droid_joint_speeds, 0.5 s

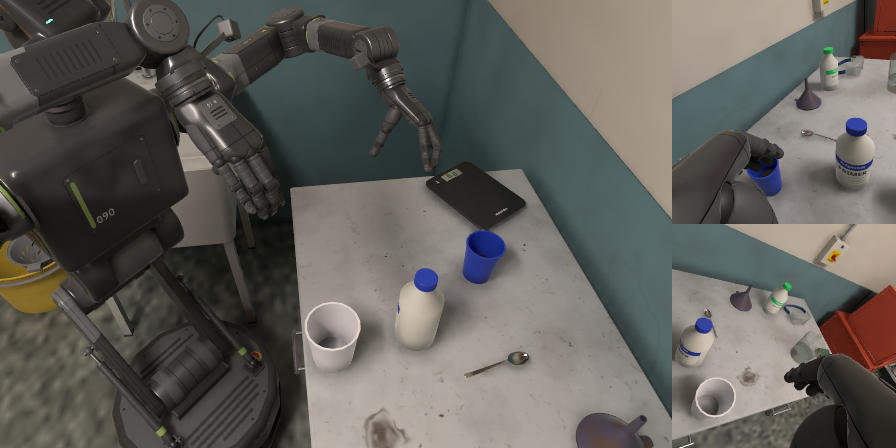R joints 144 9 -94 95 -75 87 -94, 363 64 424, 0 0 -100, 100 0 0, 96, tips 15 -12 123, 21 106 124, 4 106 125, -13 107 122, -28 104 102. L joints 63 97 -45 111 102 -56 32, 420 410 280, 13 -42 -90, -99 -15 -7, 96, tips 15 12 123, 21 -106 124, 4 -106 125, -13 -107 122, -28 -104 102. Torso joints 313. Camera 782 -261 880, -43 54 -72, 79 62 0

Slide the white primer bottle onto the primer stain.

[0.00, 0.00, 0.00, 0.00, 0.00, 0.00, 0.00, 0.00, 0.000, 0.000, 0.000, 0.000, 0.000, 0.000, 0.000, 0.000, 0.000, 0.000, 0.000, 0.000, 0.000, 0.000, 0.000, -0.24, -0.35, -0.25, -0.09, -0.24, 0.81, 0.53, 0.00, 0.000, 0.000, 0.000, 0.000, 0.000, 0.000, 0.000, 0.000, 0.000, 0.000, 0.000, 0.000, 0.000, 0.000, 0.000, 0.000]
